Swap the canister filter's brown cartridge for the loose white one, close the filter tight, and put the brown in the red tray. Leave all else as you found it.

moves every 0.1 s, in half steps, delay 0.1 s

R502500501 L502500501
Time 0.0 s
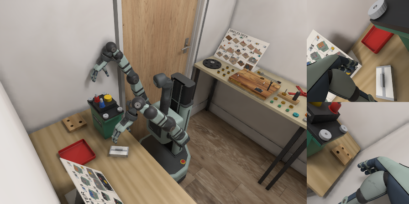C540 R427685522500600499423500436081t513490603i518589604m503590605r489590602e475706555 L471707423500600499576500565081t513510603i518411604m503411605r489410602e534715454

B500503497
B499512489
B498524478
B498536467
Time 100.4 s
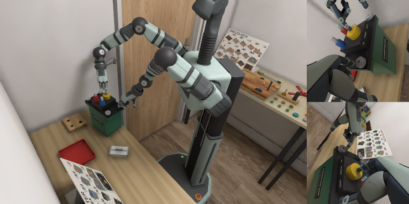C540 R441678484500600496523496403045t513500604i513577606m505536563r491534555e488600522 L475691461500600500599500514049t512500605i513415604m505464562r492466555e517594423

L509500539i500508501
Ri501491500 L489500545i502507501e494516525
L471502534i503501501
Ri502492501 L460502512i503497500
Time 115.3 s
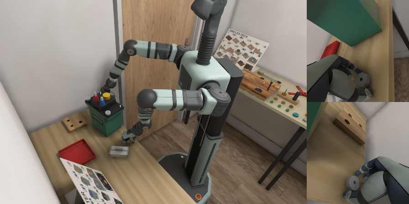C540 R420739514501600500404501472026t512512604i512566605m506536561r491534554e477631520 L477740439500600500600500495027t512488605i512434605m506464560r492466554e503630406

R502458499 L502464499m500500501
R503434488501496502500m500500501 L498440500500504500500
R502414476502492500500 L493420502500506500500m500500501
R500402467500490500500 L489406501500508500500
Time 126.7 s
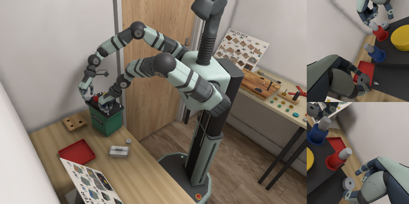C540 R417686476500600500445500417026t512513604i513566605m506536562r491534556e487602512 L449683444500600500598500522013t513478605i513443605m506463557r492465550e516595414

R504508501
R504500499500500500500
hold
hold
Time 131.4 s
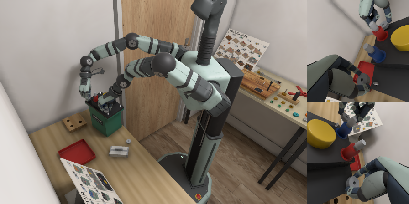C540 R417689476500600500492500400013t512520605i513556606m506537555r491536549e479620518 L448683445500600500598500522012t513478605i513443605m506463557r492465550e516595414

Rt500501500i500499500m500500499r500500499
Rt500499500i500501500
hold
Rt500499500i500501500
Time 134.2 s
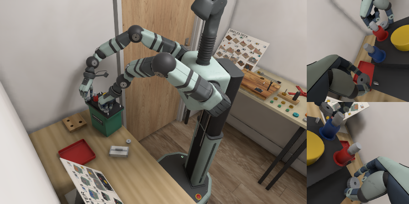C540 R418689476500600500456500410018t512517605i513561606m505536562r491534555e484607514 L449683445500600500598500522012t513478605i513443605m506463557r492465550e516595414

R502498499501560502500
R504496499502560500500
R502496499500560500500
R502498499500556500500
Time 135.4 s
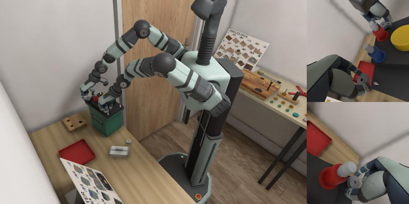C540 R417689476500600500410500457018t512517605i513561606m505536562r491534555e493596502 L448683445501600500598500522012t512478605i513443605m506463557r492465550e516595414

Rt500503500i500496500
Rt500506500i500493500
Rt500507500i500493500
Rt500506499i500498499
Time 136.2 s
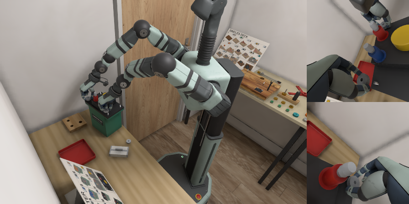C540 R417689476500600500410500457012t513522605i512557606m505536562r491534555e493596502 L448683444501600500598499522012t512478605i513443605m506463557r492465550e516595414

Rm500500497
Ri501489497r500500498
Rm500500497r500500498
hold
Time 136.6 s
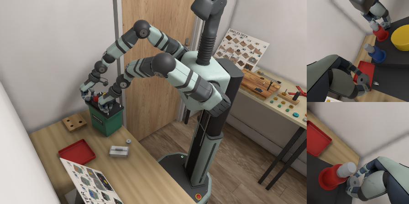C540 R417689476500600500410500457012t513522605i513556606m505536558r491534552e493596502 L448683444501600500598499522012t512478605i513443605m506463557r492465550e516595414

Rm500500497r500500498
hold
hold
Rm500500498r500501498
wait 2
R502498499500486500500m500501499r500501499
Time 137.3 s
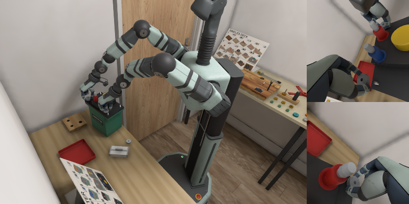C540 R417689475500600500410500457012t513522605i513556606m505536554r491535548e493596502 L448683444501600500598499522012t512478605i513443605m506463557r492465550e516595414

R502498499500462500500
R504498501500444500500
R504498501498438500500
R502498500498438500500
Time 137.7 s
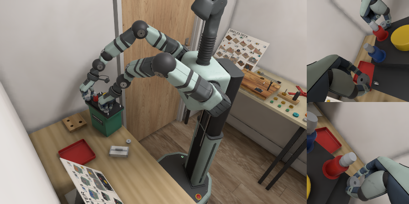C540 R417689475500600500427500432012t512522605i513556606m505537553r491536547e490598506 L449683445500600500598500522012t512478605i513443605m506463557r492465550e516595414

R502498499500440500500
R504498499500446500500
R504496499500456500500 Lt502495499i500504499
R504496499500462500500
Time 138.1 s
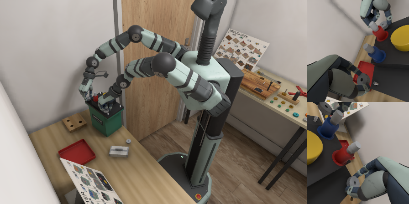C540 R417689476500600500462500407012t513522605i513556605m505537553r491536547e484607513 L448683445501600500598500522012t512478605i513443605m506463557r492465550e516595414

R505498497498464500500
R505498497498466500500
R502498499500472500500
hold
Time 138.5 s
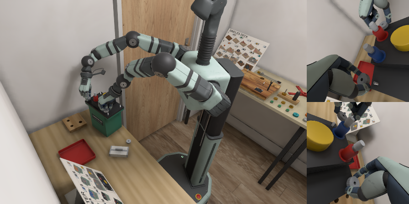C540 R417689476500600500489500401012t513521605i513555605m505537553r491536547e480617517 L448683445501600500598500522012t514478605i513443605m506463557r492465550e516595414

hold
hold
R505498497500500500500 Lt499495499
hold
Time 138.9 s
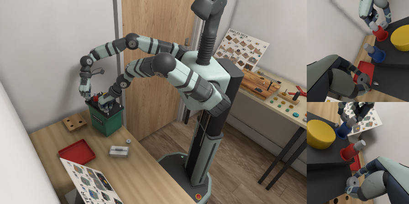C540 R417689476500600500492500400013t513521605i513555605m505537553r491536547e479620518 L449683445500600500598500522012t514478605i513443605m506463557r492465550e516595414

hold
R504498499t500506499i501495499
Rt500501500i500499500
Rt500499500i500501500
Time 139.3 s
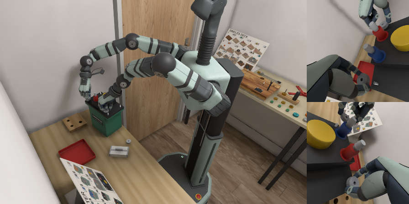C540 R417689476500600500492500400013t513521605i513555605m505537553r491536547e479620518 L448683445501600500598500522012t513478605i513443605m506463557r492465550e516595414

hold
Rt500499500i500501500
Ri500501500
Rt500496500i500504500
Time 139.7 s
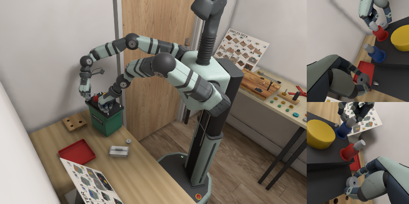C540 R417689476500600500492500400016t513519605i513557606m505537553r491536547e479620518 L448683445501600500598499522012t513478605i513443605m506463557r492465550e516595414

hold
Rt500498500m500500502r500499502
Rt500501500m500500505r500499504
Rr500499504
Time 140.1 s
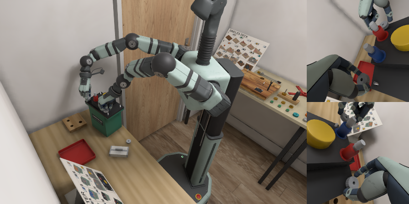C540 R417689476500600500492500400021t513516605i513561606m505537554r491535548e479620518 L448683445501600500598500522012t513478605i513443605m506463557r492465550e516595414

Rm500500505r500499505
Rt499501499m500500505r500499504
Rm500499503
Rm500500503r500500502
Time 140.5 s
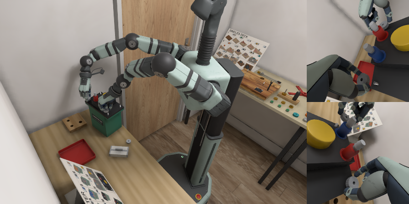C540 R417689476500600500492500400019t513518605i513561606m505537560r491534554e479620518 L448683445501600500598500522012t513478605i513443605m506463557r492465550e516595414

hold
R505498497500508500500m500500501
R505498497500522500500
R505498497500534500500
R505498497502538500500
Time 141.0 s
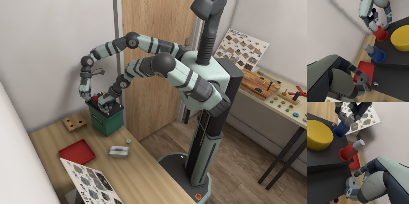C540 R417689476500600500484500401018t512518604i513561606m505537562r491534555e480616517 L448683445501600500598499522012t513478605i513443605m506463557r492465550e516595414

R504496499501538502500
R504498499500542502500
R502498499500552500500
R502498500502558500500
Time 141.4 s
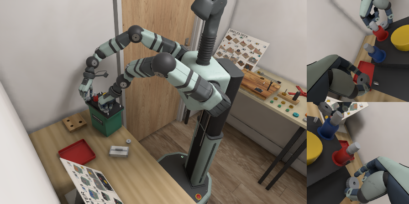C540 R417689475500600500455500411018t512518604i513561606m505537562r491534555e485606513 L448683445501600500598500522012t513478605i513443605m506463557r492465550e516595414

R502498499502558500500
R504498499500560500500
R502498499500560500500
R502498499501546502500
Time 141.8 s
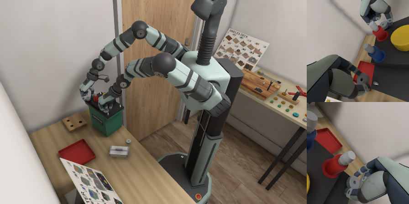C540 R417689476501600500421500439018t512518604i513561606m505537562r491534555e490598506 L448683445501600500598499522012t513478605i513443605m506463557r492465550e516595414

R502498499501522502500
hold
hold
hold
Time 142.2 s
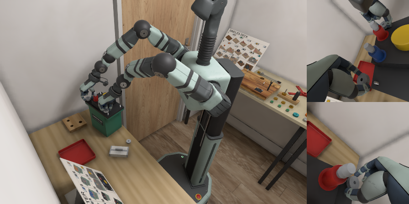C540 R417689475500600500409500458018t512518604i513561606m505537562r491534555e493596501 L448683444501600500598500522012t513478605i513443605m506463557r492465550e516595414

hold
Lt499495499i501505499
hold
hold
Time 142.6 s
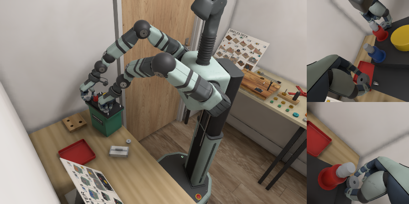C540 R417689476500600500410500457018t512518604i513561606m505537562r491534555e493596501 L448683445501600500598499522012t513478605i513443605m506463557r492465550e516595414

hold
Rt500503500i500496500
Rt500504500i500494500
Rt500504500i500494500
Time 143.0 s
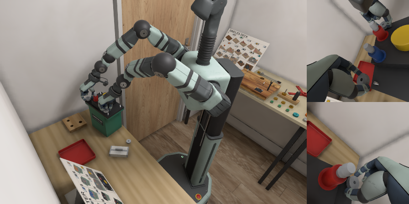C540 R417689476500600500410500457018t512518604i513560606m505537562r491534555e493596501 L448683445501600500598500522012t512478605i513443605m506463557r492465550e516595414

Rt500504500i500498499
Rt500499500i500497499
Rt501504499i501493498r500500499
Rt501508498i501489498m500500497r500500497
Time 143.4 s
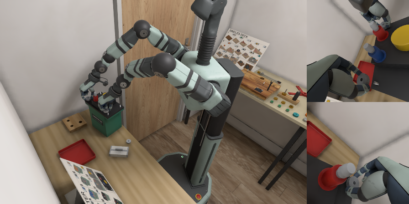C540 R417689475500600500410500457013t512521604i513558605m505537562r491534555e493596501 L448683444501600500598500522012t512478605i513443605m506463557r492465550e516595414

hold
hold
Rm500500497r500500498
Rr500500498 Lt501495499i500505499
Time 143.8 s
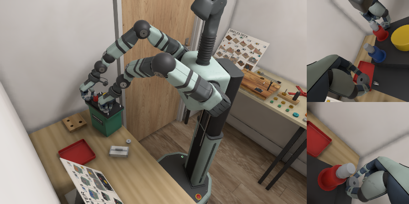C540 R417689475500600500410500457012t513522604i513556606m505537559r491534552e493596501 L448683444501600500598499522012t512478605i513443605m506463557r492465550e516595414

Rm500500497r500500498
hold
Rm500500497r500501498
hold
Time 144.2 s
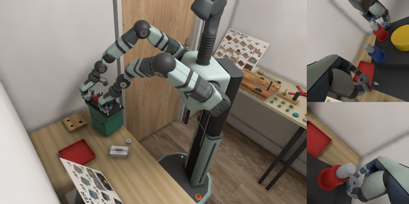C540 R417689475500600500410500457012t513522604i513556606m505537556r491534550e493596501 L448683444501600500598499522012t512478605i513443605m506463557r492465550e516595414

hold
Rm500501498r500501498
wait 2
R504498501500486500500
R502498500500462500500
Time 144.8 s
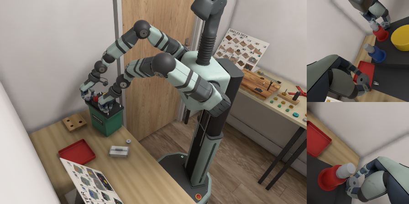C540 R417689475500600500410500457012t513522604i512556606m505538553r491536547e493596501 L448683444501600500598499522012t512478605i513443605m506463557r492465550e516595414

R502500500500444498500
R502498500500440500500
R502498500498440500500
R504498499498438500500
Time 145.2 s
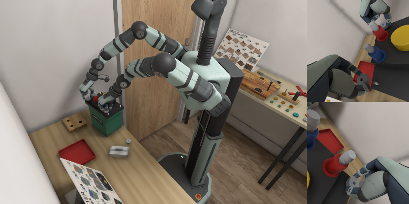C540 R417689475500600501431500428013t513522604i512556606m505538553r491536547e489600508 L448683445500600500598500522012t512478605i513443605m506463557r492465550e516595414

R504498501500444500500
R504498499500456500500
R504498499500464500500
R502498499500466500500
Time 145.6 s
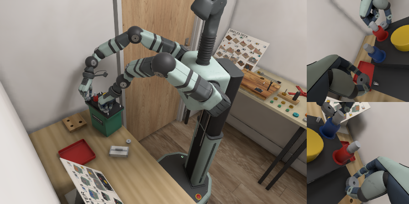C540 R417689476500600500466500406013t513521604i512556606m505538553r491536547e483609514 L448683445501600500598500522012t512478605i513443605m506463557r492465550e516595414

R502498499500466500500
R504498499500472500500
R504498499498486500500
hold
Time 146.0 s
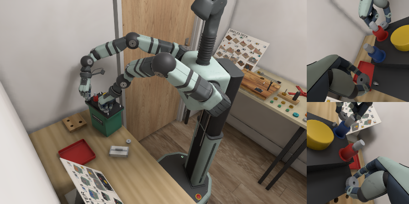C540 R417689476500600501490501400013t513521604i512555606m505538553r491536547e479619517 L448683445500600500598500522012t512478605i513443605m506463557r492465550e516595414

R504498499500500500500
hold
hold
R504498499
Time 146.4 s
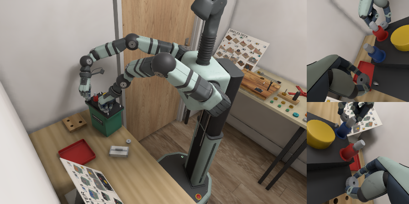C540 R417689476500600500492500400013t513521604i512555606m505538553r491536547e479620518 L448683445500600500598500522012t512478605i513443605m506463557r492465550e516595414

hold
R504496499
hold
R504496499t499508498
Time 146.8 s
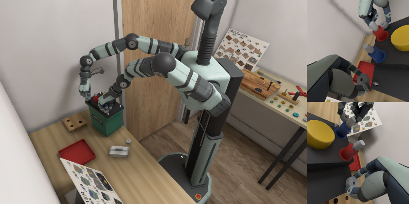C540 R417688476500600500492500400013t513521604i512555606m505538553r491536547e479620518 L448683445501600500598500522012t512478605i513443605m506463557r492465550e516595414

R504496499
R504496499
R504496499
R504496499
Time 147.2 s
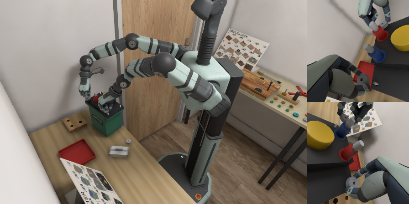C540 R417688476500600500492500400013t513521604i512555606m505538553r491536547e479620518 L448683445501600500598500522012t512478605i513443605m506463557r492465550e516595414

R504496499
R504496499
R504496499
hold
hold
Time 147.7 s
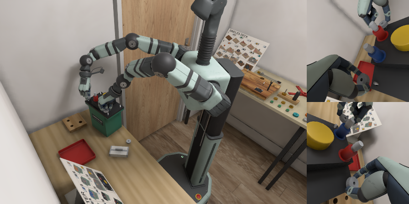C540 R417688476500600500492500400013t513521604i512555606m505538553r491536547e479620518 L448683445501600500598500522012t512478605i513443605m506463557r492465550e516595414

hold
hold
hold
R504484499500502500500 L498500491500502500500
R505472497500508502500 L494500482500506500500
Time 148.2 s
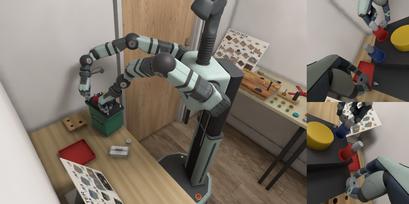C540 R417688476500600500492500400013t513521604i512555606m505538553r491536547e479620518 L448683445501600500598500522012t512478605i513443605m506463557r492465550e516595414

R505474497500520502500 L491502469500508500500
R508482494500530500500 L487506460501512502500
R503478488502534500500 L486522459501516502500
R502476490502534500500 L486540464500518500500
